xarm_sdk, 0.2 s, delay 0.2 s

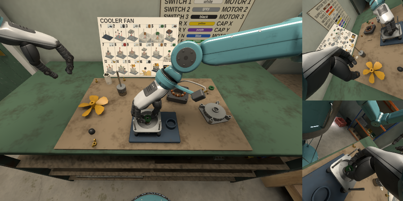R 412 12 77, 0 -1 -100, -25 97 -1, 19, tips 16 30 124, 24 64 125, 7 64 125. L 499 284 202, 0 0 -100, -70 71 0, 24, tips 15 -27 124, 24 -66 125, 6 -67 125. Base. Head 0 48. Camera 200 0 399, 67 0 -74, 0 -100 0
right.set_servo_cartesian([412.2, 12.1, 77.3, -179.5, -0.1, -165.2])
right.set_gripper_position(164)
right.move_thumb(15.5, 30.1, 124.1)
right.move_index(24.0, 63.6, 125.1)
right.move_middle(6.8, 63.8, 125.3)
left.set_servo_cartesian([499.0, 283.8, 201.7, -180.0, 0.1, -135.2])
left.set_gripper_position(211)
left.move_thumb(14.8, -27.4, 124.3)
left.move_index(23.7, -65.9, 125.1)
left.move_middle(6.2, -66.5, 125.3)
base.move(0.0, 0.0, 0.0)
head.move(0.0, 48.0)

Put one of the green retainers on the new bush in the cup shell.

right.set_servo_cartesian([411.9, 12.0, 67.3, -179.5, -0.1, -165.3])
right.set_gripper_position(34)
right.move_thumb(16.3, 43.2, 120.3)
right.move_index(23.1, 58.7, 123.4)
right.move_middle(6.5, 55.9, 122.5)
left.set_servo_cartesian([498.7, 283.7, 201.9, -180.0, 0.1, -135.2])
left.move_thumb(14.9, -27.1, 124.3)
left.move_index(23.3, -66.6, 125.6)
left.move_middle(6.1, -65.9, 125.4)
base.move(0.0, 0.1, 0.0)
